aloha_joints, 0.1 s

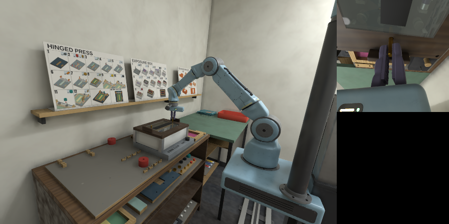R joints 4 42 -7 85 -11 62 41, 633 -87 978, 0 0 -100, 94 33 0, 6. Torso joints 544. Base. Camera 70 826 1254, 54 -82 -21, -83 -56 6
[0.077, 0.727, -0.119, 1.491, -0.198, 1.089, 0.718, 0.09, 0.544, 0.000, 0.000, 0.000]

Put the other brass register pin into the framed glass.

[0.076, 0.730, -0.119, 1.489, -0.198, 1.090, 0.719, 0.01, 0.544, 0.000, 0.000, 0.000]
